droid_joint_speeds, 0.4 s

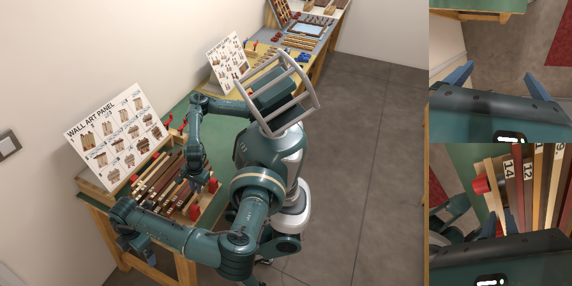R joints 93 -3 -90 103 -87 90 30, 295 100 119, 0 0 -100, 97 -25 0, 18. L joints -2 118 3 104 117 -84 78, 370 448 230, 0 -1 -100, -90 43 0, 110. Torso joints 320. Base. Camera 54 796 1059, 17 -71 -68, -97 -23 1

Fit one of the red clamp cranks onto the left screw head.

[0.12, 0.53, 0.18, 0.46, 0.19, 0.14, -0.06, 0.83, 0.00, 0.00, 0.00, 0.00, 0.00, 0.00, 0.00, 0.00, 0.000, 0.000, 0.000, 0.000]
